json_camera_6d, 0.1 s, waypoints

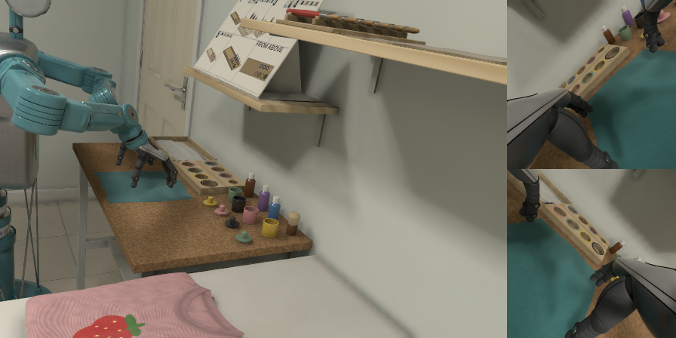R -298 40 1370, -15 94 31, 87 -3 50, 91, tips 15 -6 124, 21 100 126, 4 100 126. L -390 -25 1528, -15 94 32, -87 3 -49, 91, tips 15 6 125, 22 -99 126, 4 -100 125. Base. Camera 563, 15 -94 -32
{"right": {"position": [-0.298, 0.040, 1.370], "rotation": [-0.476, -0.341, 0.811, 0.867, -0.028, 0.497], "gripper": 0.091, "thumb": [0.015, -0.006, 0.124], "index": [0.021, 0.100, 0.126], "middle": [0.004, 0.100, 0.126]}, "left": {"position": [-0.390, -0.025, 1.528], "rotation": [0.470, 0.351, -0.810, -0.871, 0.033, -0.491], "gripper": 0.091, "thumb": [0.015, 0.006, 0.125], "index": [0.022, -0.099, 0.126], "middle": [0.004, -0.100, 0.125]}, "base": [0.000, 0.000, 0.000]}

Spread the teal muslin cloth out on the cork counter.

{"right": {"position": [-0.299, 0.045, 1.371], "rotation": [-0.475, -0.344, 0.810, 0.868, -0.035, 0.495], "gripper": 0.091, "thumb": [0.015, -0.006, 0.124], "index": [0.021, 0.099, 0.125], "middle": [0.004, 0.100, 0.126]}, "left": {"position": [-0.390, -0.021, 1.530], "rotation": [0.470, 0.350, -0.810, -0.871, 0.033, -0.490], "gripper": 0.091, "thumb": [0.015, 0.006, 0.125], "index": [0.022, -0.099, 0.126], "middle": [0.004, -0.100, 0.125]}, "base": [-0.001, 0.000, 0.000]}
